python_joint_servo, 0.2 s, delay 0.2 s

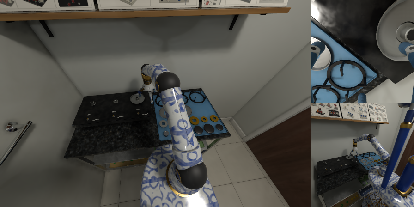R joints -10 48 3 69 -3 63 0, 631 115 133, 1 -1 -100, 97 23 1, 136, tips 0 -77 147, 65 38 146, -66 38 147. Torso joints 577. Base. Camera 17 141 757, 64 -9 -76, -13 -99 0
arm.servo_j([-0.179, 0.834, 0.044, 1.200, -0.051, 1.096, 0.004])
arm.gripper.move(0.136)
arm.move_thumb(0.000, -0.077, 0.147)
arm.move_index(0.065, 0.038, 0.146)
arm.move_middle(-0.066, 0.038, 0.147)
torso.move(0.577)
base.move(0.000, 0.000, 0.000)

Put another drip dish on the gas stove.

arm.servo_j([0.002, 0.708, 0.025, 1.475, -0.040, 0.948, -0.140])
arm.move_middle(-0.066, 0.038, 0.146)
